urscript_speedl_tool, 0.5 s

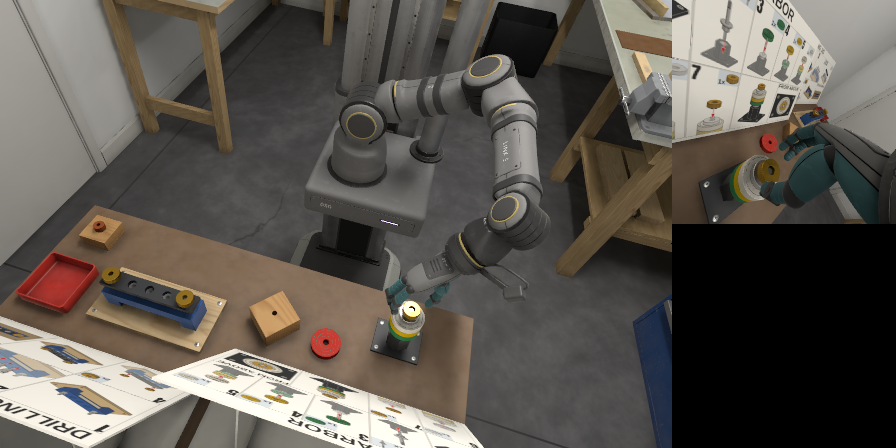R 181 595 334, 0 100 0, -99 0 -14, 45, tips 14 14 104, 20 74 105, 5 70 107. Base. Camera 740, 7 77 64, 100 -9 0

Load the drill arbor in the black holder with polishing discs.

speedl(in_tool([-0.001, 0.001, 0.001, -0.08, -0.27, -0.77]), a=5)
rq_move(123)
set_thumb([-0.002, 0.005, 0.001])
set_index([0.000, -0.011, 0.001])
set_middle([0.002, -0.019, -0.001])
set_base([0.000, 0.000, 0.000])
